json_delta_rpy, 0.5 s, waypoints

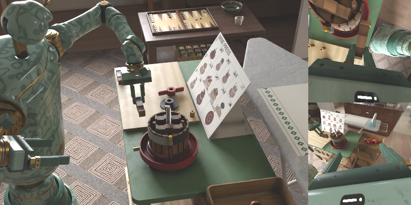R 299 -378 451, 77 50 -38, 61 -75 26, 110. L 421 201 188, 9 -29 -95, -95 -30 0, 23. Base. Camera 636 -1128 1172, -9 80 -60, 100 10 -3

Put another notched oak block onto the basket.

{"right": {"position": {"x": -0.5, "y": 0.0, "z": 0.2}, "rotation": {"roll": 0.0, "pitch": -0.1, "yaw": 0.1}}, "left": {"position": {"x": 72.4, "y": -72.7, "z": 17.0}, "rotation": {"roll": -0.3, "pitch": -0.4, "yaw": -7.8}, "grip": 0.00}}
